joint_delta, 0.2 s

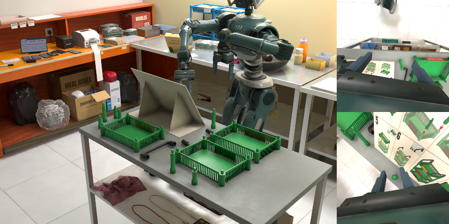R joints 98 -11 -121 60 -57 33 -18, 519 207 984, 17 55 -82, 97 -25 3, 37. L joints 99 77 -85 123 -81 100 -119, 356 321 1099, 1 -1 -100, -23 97 -1, 110. Torso joints 460. Base. Camera 1283 2043 1726, -31 -86 -40, -94 34 -1

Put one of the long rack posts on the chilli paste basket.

R481502498493498495489500 L500499500499500500500500
